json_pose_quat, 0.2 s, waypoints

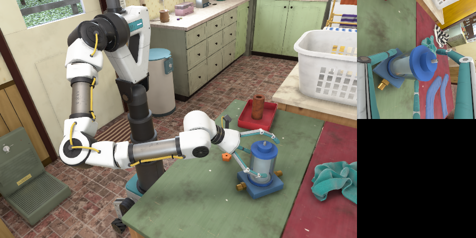R 634 -73 142, 59 54 -60, 81 -44 40, 125, tips 0 -69 199, 60 35 199, -59 34 199. Camera 785 -776 771, -48 68 -56, 84 54 -7
{"arm": {"position": [0.634, -0.073, 0.142], "rotation": [0.049, -0.723, -0.527, -0.445], "gripper": 0.125, "thumb": [0.000, -0.069, 0.199], "index": [0.060, 0.035, 0.199], "middle": [-0.059, 0.034, 0.199]}}

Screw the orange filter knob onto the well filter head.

{"arm": {"position": [0.630, -0.076, 0.152], "gripper": 0.126, "thumb": [0.000, -0.070, 0.199], "middle": [-0.060, 0.035, 0.199]}}
